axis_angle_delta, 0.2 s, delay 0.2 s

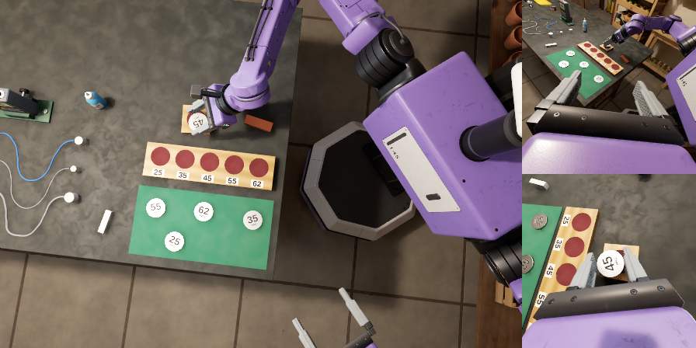R 486 -385 57, 67 -21 -71, -31 -95 -1, 49. L 462 117 250, 2 -93 -37, -100 -3 1, 94. Camera 470 -93 991, -6 -10 -99, -86 52 0

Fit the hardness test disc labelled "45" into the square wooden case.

right position: -0.6 -1.8 -1.5; rotation: -0.04 0.08 -1.00 1.9; gripper: 3.9
left position: 0.0 0.0 0.0
